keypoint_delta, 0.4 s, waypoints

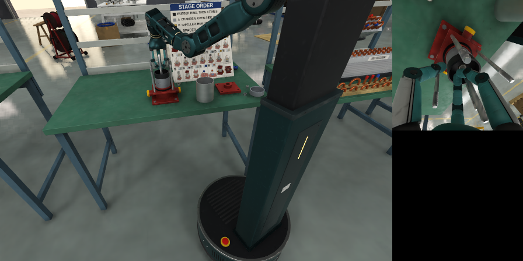R -207 379 1061, 4 97 -22, 19 -23 -96, 14, tips 0 -35 152, 5 3 152, -5 3 152. Base. Camera 1328, -2 62 79, 100 3 0

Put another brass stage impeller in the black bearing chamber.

R499399501497505518505496481t500501500i477487482m523487482
